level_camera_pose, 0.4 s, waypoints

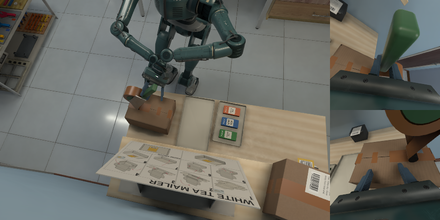R -134 1098 498, -9 55 -83, -99 0 10, 70. L -157 926 438, -52 50 -69, -82 -52 24, 22. Base. Camera 1228, -6 93 36, 100 7 0
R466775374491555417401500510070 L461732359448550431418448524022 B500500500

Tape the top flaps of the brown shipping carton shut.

R466777374491557418401500511070 L476735354445550432420444523000
